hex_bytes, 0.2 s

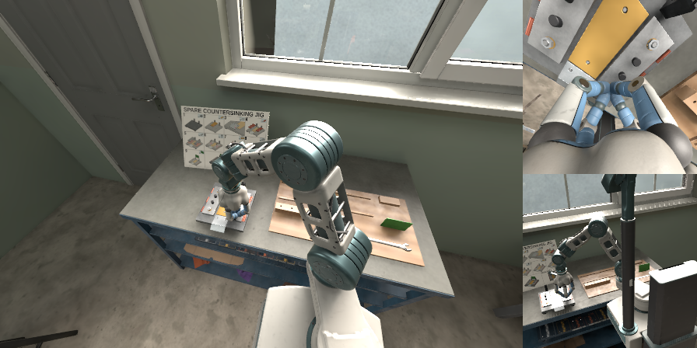R -98 666 397, 0 100 0, 95 0 -33, 3, tips 0 -11 156, 10 0 156, 0 11 156, -10 0 157. Base. Camera 729, 0 74 67, 100 0 0

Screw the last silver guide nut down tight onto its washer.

7FC7FB803800800814FFF800800800800800800800800800800800800800800800
